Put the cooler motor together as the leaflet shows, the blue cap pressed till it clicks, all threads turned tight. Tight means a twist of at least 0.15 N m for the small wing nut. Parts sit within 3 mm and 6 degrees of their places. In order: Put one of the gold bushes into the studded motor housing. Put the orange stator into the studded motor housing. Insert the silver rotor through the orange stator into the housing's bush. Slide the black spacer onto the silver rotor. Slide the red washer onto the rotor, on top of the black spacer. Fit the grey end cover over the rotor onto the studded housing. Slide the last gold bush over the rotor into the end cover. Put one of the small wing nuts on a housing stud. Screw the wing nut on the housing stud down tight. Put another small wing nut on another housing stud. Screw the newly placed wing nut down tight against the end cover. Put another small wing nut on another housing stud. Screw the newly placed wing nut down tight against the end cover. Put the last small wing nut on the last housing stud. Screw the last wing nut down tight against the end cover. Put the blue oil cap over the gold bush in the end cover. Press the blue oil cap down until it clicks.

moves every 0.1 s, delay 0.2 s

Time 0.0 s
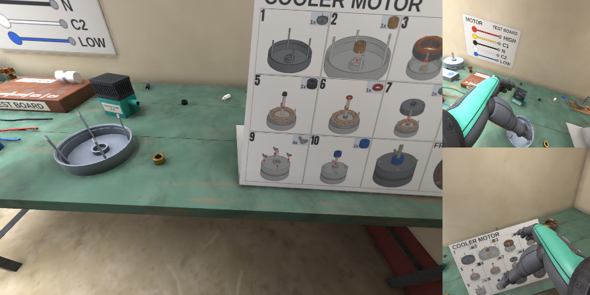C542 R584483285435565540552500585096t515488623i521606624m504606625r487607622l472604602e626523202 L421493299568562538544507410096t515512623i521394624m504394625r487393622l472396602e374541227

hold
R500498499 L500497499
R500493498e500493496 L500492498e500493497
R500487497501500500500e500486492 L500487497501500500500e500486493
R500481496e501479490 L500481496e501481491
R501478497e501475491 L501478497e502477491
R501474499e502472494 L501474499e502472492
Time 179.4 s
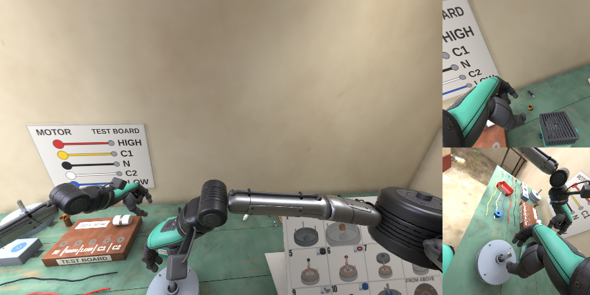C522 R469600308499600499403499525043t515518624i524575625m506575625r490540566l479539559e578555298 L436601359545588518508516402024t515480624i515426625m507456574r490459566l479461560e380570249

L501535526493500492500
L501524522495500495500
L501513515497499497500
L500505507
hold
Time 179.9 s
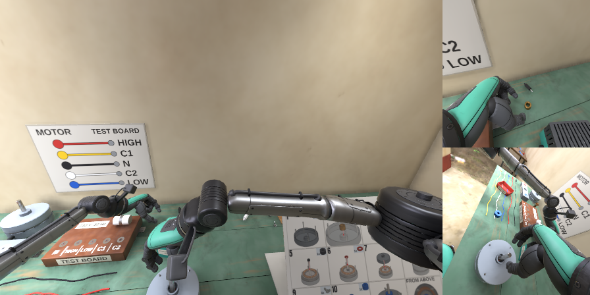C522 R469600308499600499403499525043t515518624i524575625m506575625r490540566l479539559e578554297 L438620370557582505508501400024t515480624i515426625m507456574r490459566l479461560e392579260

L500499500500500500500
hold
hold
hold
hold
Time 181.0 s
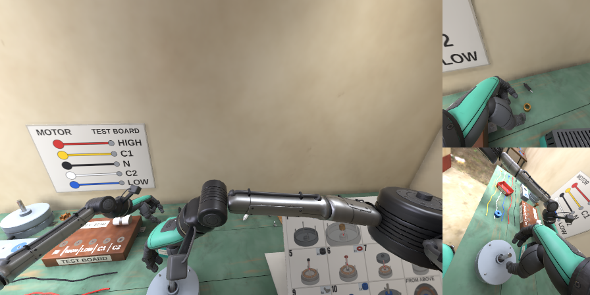C522 R469600308499600499403499525043t515518624i524575625m506575625r490540566l479539559e578555298 L440624373557582505509500400024t515480624i515426625m507456574r490459566l479461560e396581263

L509516501
L506512501
L504508500
L502504500
hold
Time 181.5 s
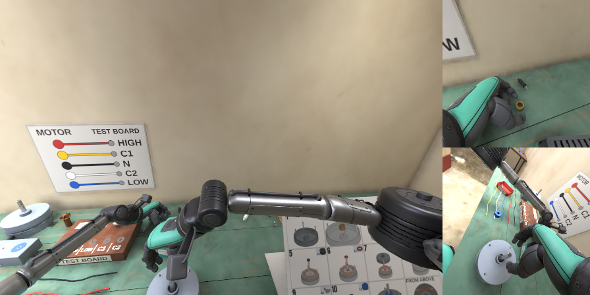C522 R469600308499600499403499525043t515518624i524575625m506575625r490540566l479539559e578555298 L446634375557582505509500400024t515480624i515426625m507456574r490459566l479461560e401584266

hold
L501498499
L500495498t500497500i500503500
L500495499t500491500i500508500
Lt500488500i500512500
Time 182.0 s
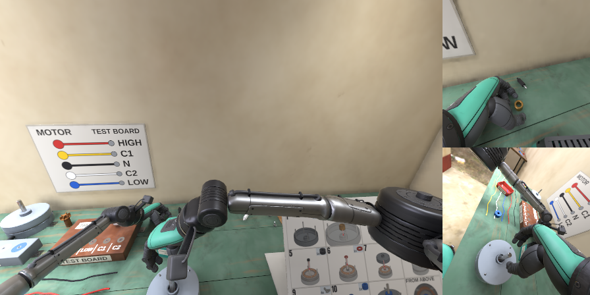C522 R469600308499600499403499525043t515518624i524575625m506575625r490540566l479539559e578555298 L446634375557582505509500400024t515480624i515426625m507456574r490459566l479461560e401584266

Lt500498500i500503500
Lt500494498i501507498m500500498r500500499l500499499
Lt500497500i500503500m499500500r500500501l500499500
Lt500497500r500500501
Lt500499500i500501500
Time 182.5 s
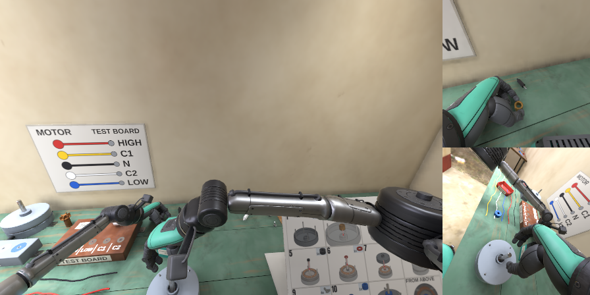C522 R469600308499600499403499525043t515518624i524575625m506575625r490540566l479539559e578555298 L446633374557582505509500400009t515471624i515437625m507456573r490459565l478461559e400584266

Lt500495498i501506497m500500498r500500497l501500498
Lt501493498i502509497m501500497
Li501507498l501500497
Lt501491498i501508498m500500497r500500497
Lm500500497l500500498
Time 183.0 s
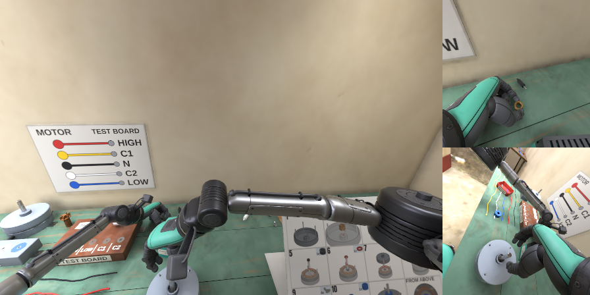C522 R469600308499600499403499525043t515518624i524575625m506575625r490540566l479539559e578555298 L446633374557582505509500400008t515470624i516438625m506456572r490460564l479460558e400584266

Lm500500497r500500497l500500498
hold
R501499500500501500500 Lm500500497r500500497l500499498
R505495503501503501500 L500498500
R511490507502505503500 L500496500m500500497r500499497l500499498
R520482513504510505500 L500492500
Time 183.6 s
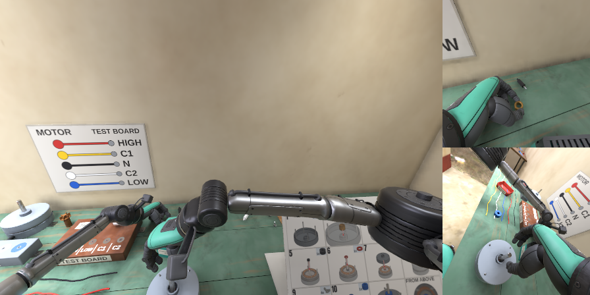C522 R469600308499600499403499526043t515518624i524575625m506575625r490540566l479539559e578555298 L446633374557582505509500400008t515470624i516438625m507456567r491460560l479460554e400584266

R528476518506515506500 L500487500m500499498r499499498l500499498
R533471521508517507500 L500480499
R535470522508518507500 L501473498500501500500
R535469522508518508500 L502466495500505500500m500499499r500498499
R534469522508518508500 L502461491500509500500
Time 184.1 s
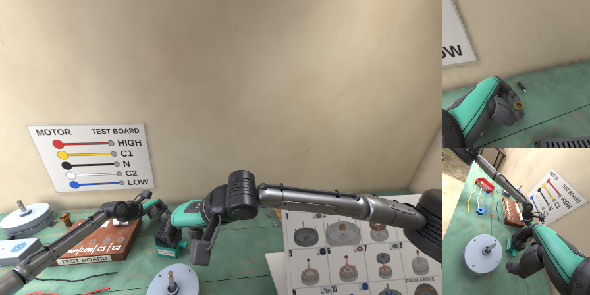C522 R481590316491599509412487545043t515518624i524575625m506575625r490540566l479539559e591552291 L446627374557582505509500400008t515470624i516438625m507455564r490459556l478458551e399582265

R534470523508518507500e526491479 L504456485500512500500
R534470523508518507500 L506454481500515500500
R534469522508518508500 L508457476500517500500
R534470522508518508500 L508464472499518500500
R534470523508519508500 L511476465499518499500
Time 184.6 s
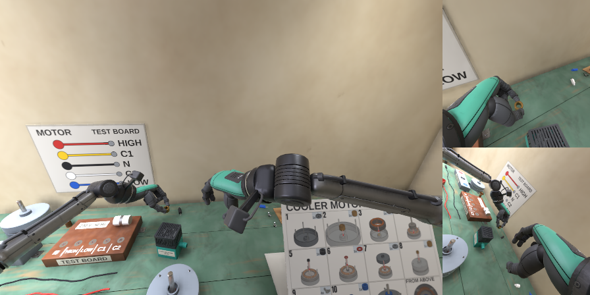C522 R499573330483594529434467568043t515518624i524575625m506575625r490540566l479539559e606548280 L448606368557582496492501400009t515470624i516438625m507454563r490457556l478458551e394576265

R533470523508519507500 L513489458499518499500e487497486
R532471521508517507500 L514498452499518499500e485499481
R529473519507516507500 L514501450500518499500e487500480
R522480515505512505500 L515503449499518500500
R514487510504508503500 L515503450499518500500
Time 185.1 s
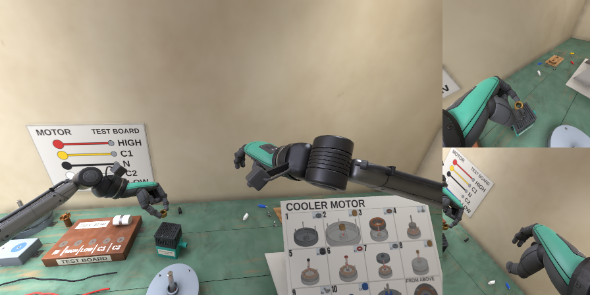C522 R517557342483586548466449579043t515518624i524575625m506575625r490540566l479539559e613546271 L454595347552582478461500408009t515470624i516438625m507454563r490457556l478458551e387573259

R506495505 L515504452499517499500
R501498501 L514503456499515499500
L510502467499512499500
L506501479500508500500
R500500500 L503501490
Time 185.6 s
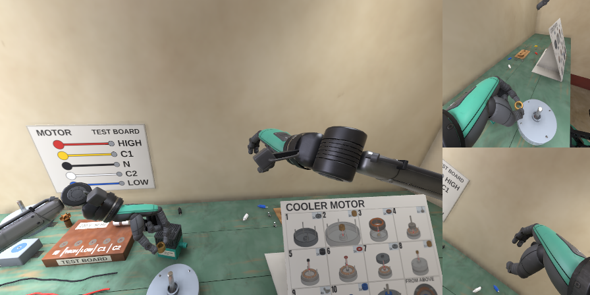C522 R524551348485582555479443579043t515518624i524575625m506575625r490540566l479539559e614546270 L461597321543582463435500424009t515470624i516438625m507454563r490457556l478458551e382573249

hold
L500500500499500499500
hold
hold
L504500497500500501500
